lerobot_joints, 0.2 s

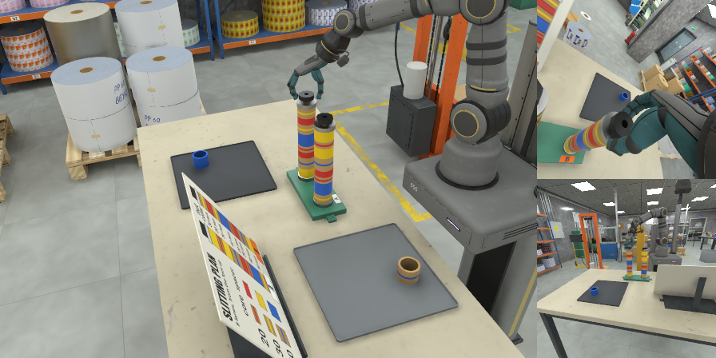R joints 74 1 20 112 23 35 -40, 353 -317 1069, -1 0 -100, 86 -50 -1, 49, tips 13 9 104, 18 70 105, 4 70 105. Torso joints 570. Base. Camera 824 749 1646, -25 -77 -59, -94 35 -5
{"j1.pos": 74.5, "j2.pos": 1.5, "j3.pos": 20.4, "j4.pos": 112.1, "j5.pos": 23.4, "j6.pos": 34.9, "j7.pos": -39.5, "grip.pos": 61, "thumb_x.pos": 12.9, "thumb_y.pos": 8.5, "thumb_z.pos": 104.4, "index_x.pos": 17.9, "index_y.pos": 70.0, "index_z.pos": 104.9, "middle_x.pos": 3.6, "middle_y.pos": 70.2, "middle_z.pos": 105.4, "t1.pos": 569.8, "forward.pos": 0.0, "left.pos": 0.0, "turn_left.pos": 0.0}

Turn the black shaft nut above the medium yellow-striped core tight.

{"j1.pos": 78.6, "j2.pos": 11.4, "j3.pos": 20.4, "j4.pos": 100.8, "j5.pos": 34.7, "j6.pos": 54.4, "j7.pos": -77.5, "grip.pos": 61, "thumb_x.pos": 12.7, "thumb_y.pos": 8.0, "thumb_z.pos": 104.4, "index_x.pos": 17.8, "index_y.pos": 70.6, "index_z.pos": 104.9, "middle_x.pos": 3.0, "middle_y.pos": 70.6, "middle_z.pos": 105.4, "t1.pos": 569.8, "forward.pos": 0.0, "left.pos": 0.2, "turn_left.pos": 0.0}
